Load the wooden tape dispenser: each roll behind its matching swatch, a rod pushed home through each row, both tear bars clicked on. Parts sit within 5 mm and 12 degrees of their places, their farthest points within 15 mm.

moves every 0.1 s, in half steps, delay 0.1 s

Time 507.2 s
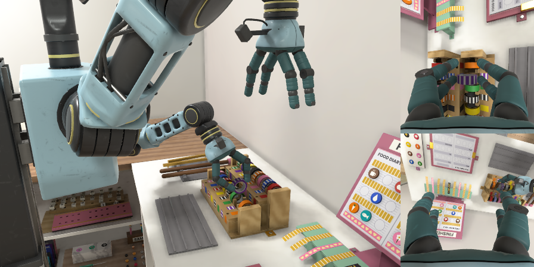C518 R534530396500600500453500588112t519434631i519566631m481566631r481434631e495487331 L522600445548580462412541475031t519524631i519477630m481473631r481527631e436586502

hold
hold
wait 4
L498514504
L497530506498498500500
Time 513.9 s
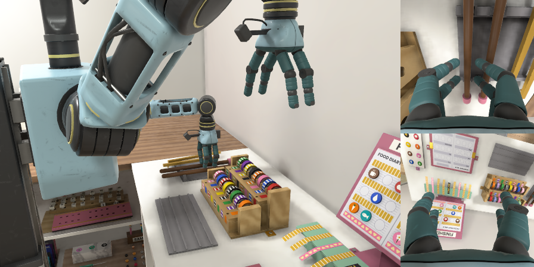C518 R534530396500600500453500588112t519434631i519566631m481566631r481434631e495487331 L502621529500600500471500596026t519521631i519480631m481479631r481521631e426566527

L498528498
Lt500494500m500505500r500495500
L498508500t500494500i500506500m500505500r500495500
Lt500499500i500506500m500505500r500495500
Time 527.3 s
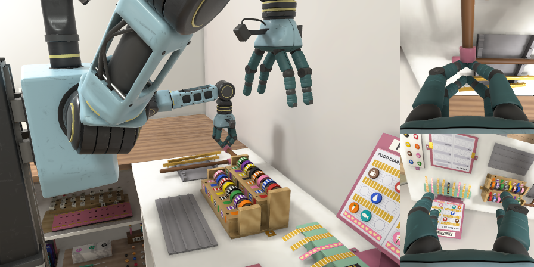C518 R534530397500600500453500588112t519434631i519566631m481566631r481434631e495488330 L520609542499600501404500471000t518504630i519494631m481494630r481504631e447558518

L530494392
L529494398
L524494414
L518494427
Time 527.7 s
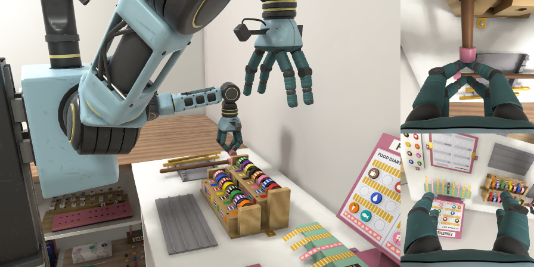C518 R534530397500600500453500588112t519434631i519566631m481566631r481434631e495488330 L523609529499600501404500471000t518504630i519494631m481494630r481504631e448560516

L515494441
L513494447i500526485
L513494449
L512494451
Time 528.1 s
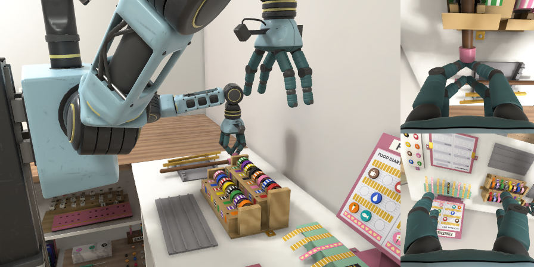C518 R534530397500600500453500588112t519434631i519566631m481566631r481434631e495488330 L525609523499600501404499471000t518504630i519494631m481494630r481504631e450561513

L512494451
L510494453
L510494459
L507494466
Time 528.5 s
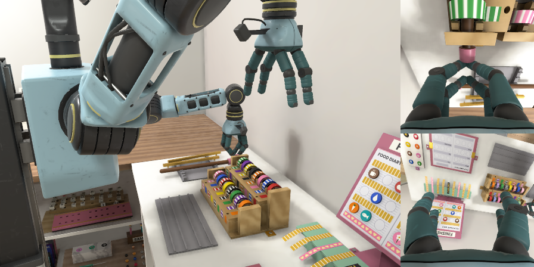C518 R534530397500600500453500588112t519434631i519566631m481566631r481434631e495488330 L526609519499600501404499471000t518504630i519493632m481494630r481504631e451562512

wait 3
L504494476
hold
hold
L504494472
L505494470
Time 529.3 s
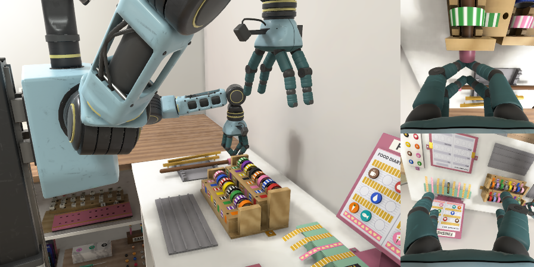C518 R534530397500600500453500588112t519434631i519566631m481566631r481434631e495488330 L527609518499600501404499471000t518504630i519493632m481494630r481504631e451562511

hold
hold
hold
hold
L499492490
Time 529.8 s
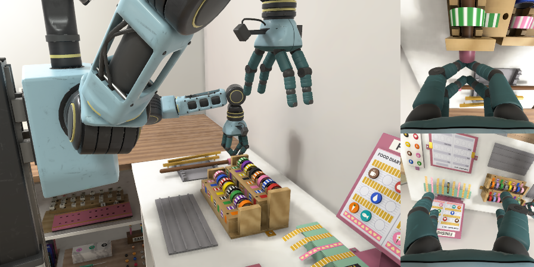C518 R534530397500600500453500588112t519434631i519566631m481566631r481434631e495488330 L527609518499600501404499470000t517504630i519493632m481494630r481504631e451562511

L493490509i500526485r500478487
L483490529498512500500t501493495i500517490m500514492r500486491
L476490546500520500500t501507499i500500497m500498498r500503498
L468496549500532500500t500516501i500487500m500487501r500515501
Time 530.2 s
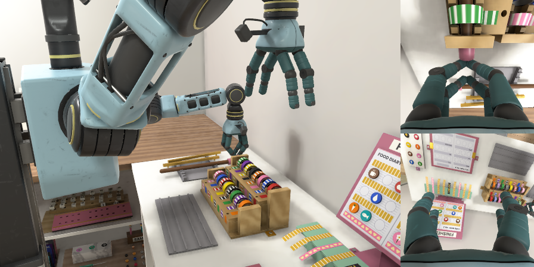C518 R534530395500600500453500588112t519434631i519566631m481566631r481434631e495488330 L526608519499600500403499474000t518505630i519494631m481494630r481504630e451562512

L466506545500542500500t500515501i500485500m500486501r500516501
L467510533500550500500
L468510523500552500500i500493500
L466508519500554500500
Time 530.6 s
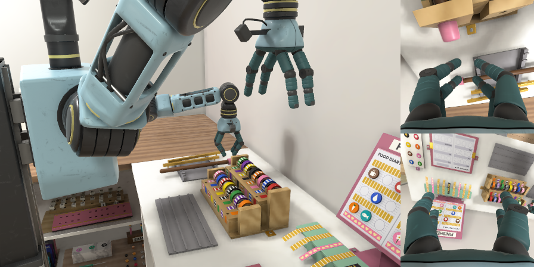C518 R534530396500600500453500588112t519434631i519566631m481566631r481434631e495487331 L521608527499600500400500496023t518520631i519481631m481481631r481519631e446562516

L466508517500554500500
L466508517498554500500
L466508519498552500500e472496522
L466510521500552502500
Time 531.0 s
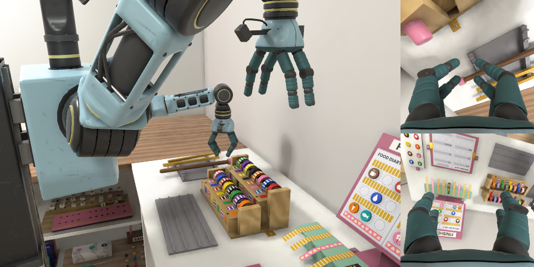C518 R534530396500600500453500588112t519434631i519566631m481566631r481434631e495487331 L516610529500600500403500525026t518521631i519479631m481479631r481521631e441563520

L466510519500552500500
L466508519500554500500
L466508519500554500500
L468508519500554502500
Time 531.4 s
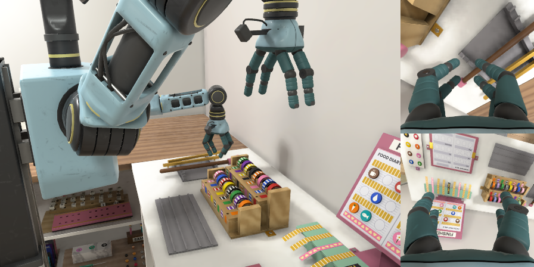C518 R534530396500600500453500588112t519434631i519566631m481566631r481434631e495487331 L511611533500600500414500551026t518521631i519479631m481479631r481521631e436563523

L468510519500552502500
L468510519500552500500
L466508519500552500500
L466508519500554500500
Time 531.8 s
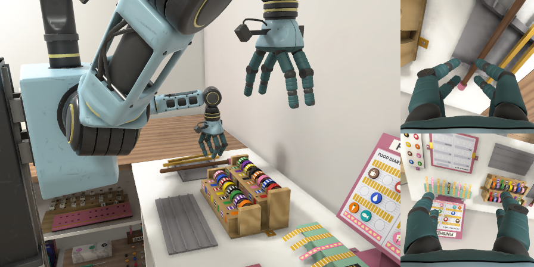C518 R534530396500600500453500588112t519434631i519566631m481566631r481434631e495487331 L507613536500600501432499574026t518521631i519479631m481479631r481521631e431562526

L466508517498554500500
L468508517498552500500
L470508517500548500500
L475506514500540502500
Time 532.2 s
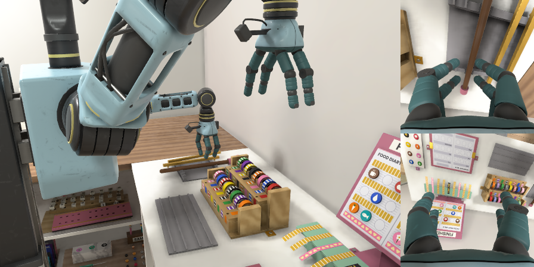C518 R534530396500600500453500588112t519434631i519566631m481566631r481434631e495487331 L502614539500600500456500590026t518521631i519479631m481479631r481521631e426562528

L481504510500530502500
L488502505500518500500
hold
hold
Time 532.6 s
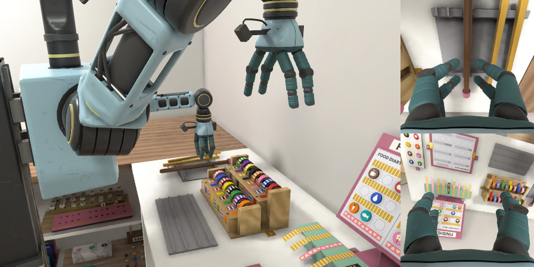C518 R534530396500600500453500588112t519434631i519566631m481566631r481434631e495487331 L499615540500600500471500596026t518521631i519479631m481479631r481521631e423562529

hold
hold
L498514498
L498530498
L498544498
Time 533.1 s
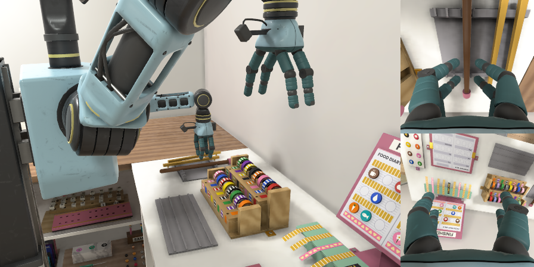C518 R534530396500600500453500588112t519434631i519566631m481566631r481434631e495487331 L499616540500600500472500596026t518521631i519479631m481479631r481521631e423562530

L496548498
L496544498
L496538498t500495500i500504500m500505500r500495500
L498528498
